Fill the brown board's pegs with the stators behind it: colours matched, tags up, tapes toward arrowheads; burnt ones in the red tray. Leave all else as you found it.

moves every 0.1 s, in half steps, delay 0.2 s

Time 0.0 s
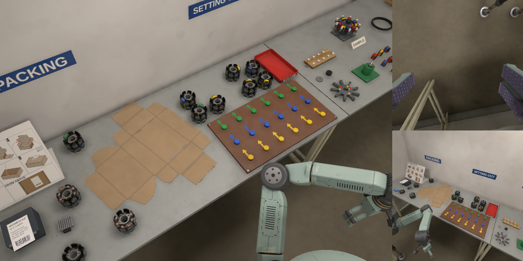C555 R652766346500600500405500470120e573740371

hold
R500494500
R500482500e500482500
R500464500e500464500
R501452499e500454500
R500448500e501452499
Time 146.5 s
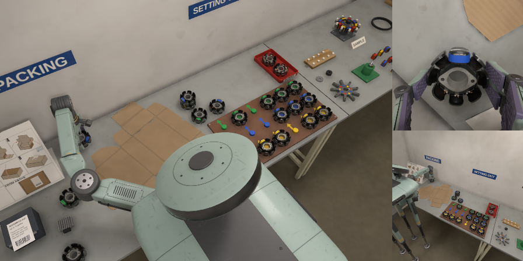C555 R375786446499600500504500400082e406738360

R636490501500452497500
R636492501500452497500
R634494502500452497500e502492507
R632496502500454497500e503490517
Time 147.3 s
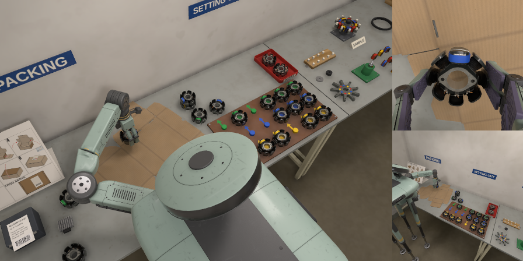C555 R432782446499600500568501427082e408731361

R637498502500452500500
R634498502501452499500
R637498502500452497500e532472573
R634500502500454497500e532496584
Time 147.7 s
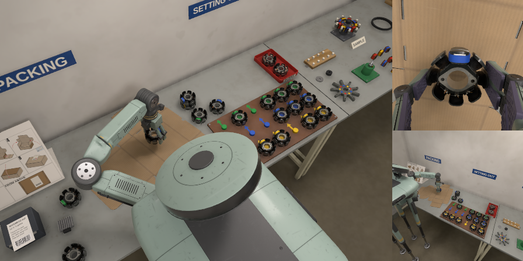C555 R461782446499600500589501455082e413723373

R634500502501452499500e541500593
R632500502501454499500e545510597
R632500502501454499500e559500597
R634502502500452497500e572506601
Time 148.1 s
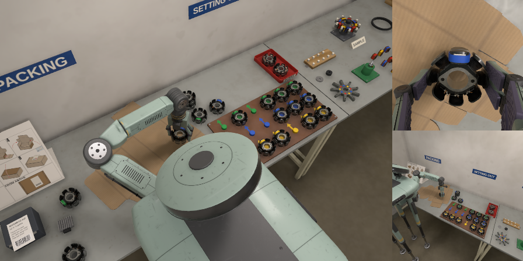C555 R487782447499600500599501485082e419722387

R636500501500452497500e583504598
R632500502501454499500e590492585
R633502501501454499500e596506585
R627502501501454499500e597510575
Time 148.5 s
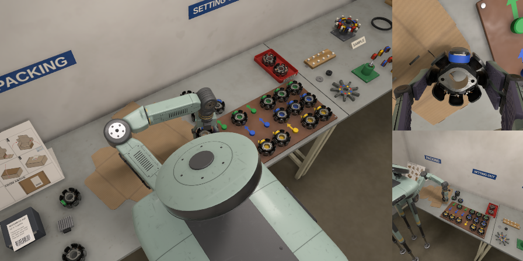C555 R515783447500600500598501520082e434723409

R619504501501456499500e598498559
R588504502501468499500
R557502502501480499500
R525500502501490499500
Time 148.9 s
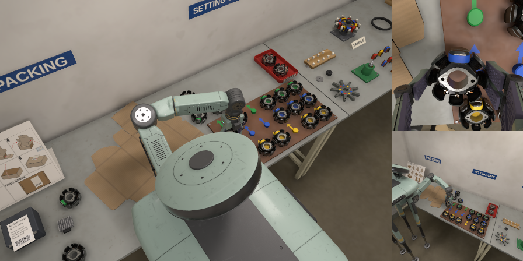C555 R545784447499600500584501554082e459722427

hold
hold
hold
R499516499
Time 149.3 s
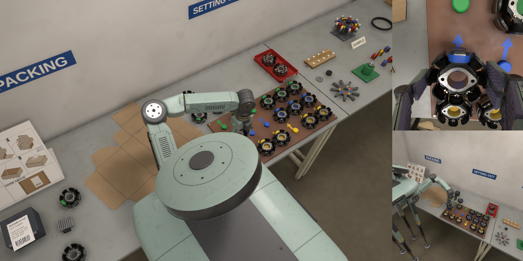C555 R550785447500600500581500559082e462722428

R497534497
R499538499
R499532499
R500524500
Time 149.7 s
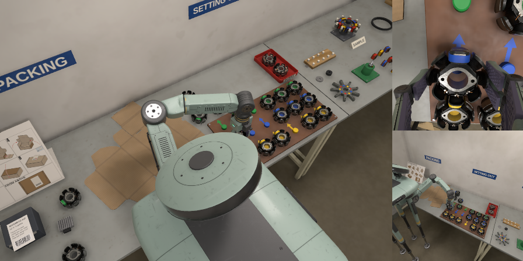C555 R550789447500600500581500559082e462723428

R500518500
R500508500
R500500500
hold
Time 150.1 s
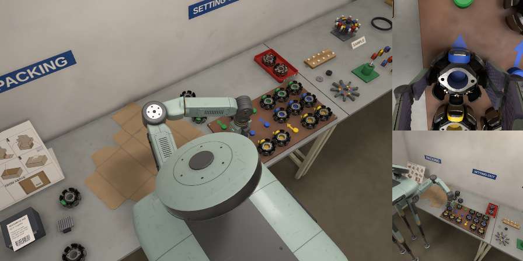C555 R550795447500600500581500559082e462726429

hold
R500500500500500500511
hold
hold
hold
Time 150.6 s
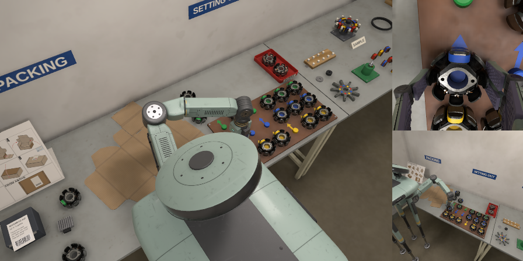C555 R550795447500600500581500559084e462726429

hold
hold
R500490500
R500474500
R500460500
